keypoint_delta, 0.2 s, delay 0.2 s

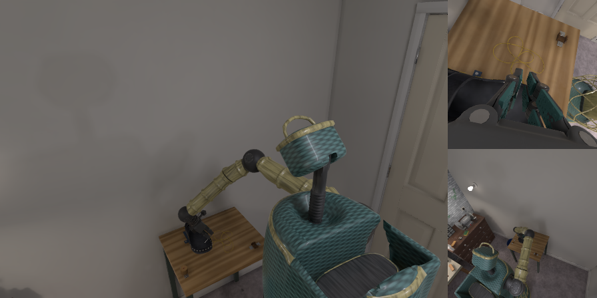R -156 1177 1252, 44 86 27, 52 0 -85, 12. Camera 1313, -2 45 89, 100 5 0

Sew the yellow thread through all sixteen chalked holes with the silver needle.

R499513498527476519528476520
